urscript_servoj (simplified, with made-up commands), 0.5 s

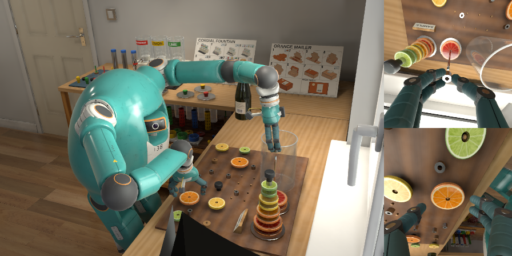R joints 68 65 -69 137 -101 65 71, 283 -99 60, -9 35 -93, -97 -24 0, 83, tips 0 -51 145, 12 49 146, -12 49 146. L joints 106 24 -62 61 82 -96 -29, 577 -31 254, 17 -5 -98, -5 100 -6, 9, tips 0 14 146, 12 -12 147, -12 -12 147. Torso joints 467. Base. Camera 743 -1146 880, -34 83 -44, 93 35 -6
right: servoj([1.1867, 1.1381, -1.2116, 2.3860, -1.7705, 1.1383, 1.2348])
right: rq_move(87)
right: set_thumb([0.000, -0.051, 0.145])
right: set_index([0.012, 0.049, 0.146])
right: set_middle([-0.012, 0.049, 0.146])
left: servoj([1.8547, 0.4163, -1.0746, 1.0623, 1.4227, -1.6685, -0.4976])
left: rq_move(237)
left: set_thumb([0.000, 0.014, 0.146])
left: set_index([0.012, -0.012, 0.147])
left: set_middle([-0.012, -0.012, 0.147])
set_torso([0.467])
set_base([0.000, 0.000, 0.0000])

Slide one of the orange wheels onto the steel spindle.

right: servoj([1.1386, 1.1139, -1.2410, 2.3510, -1.8364, 1.1156, 1.2139])
right: rq_move(106)
right: set_thumb([0.000, -0.046, 0.145])
right: set_index([0.012, 0.044, 0.146])
right: set_middle([-0.012, 0.043, 0.146])
left: servoj([1.8020, 0.4208, -1.0883, 1.1082, 1.3867, -1.6254, -0.4662])
left: rq_move(255)
left: set_thumb([0.000, 0.010, 0.144])
left: set_index([0.012, -0.009, 0.146])
left: set_middle([-0.012, -0.009, 0.145])
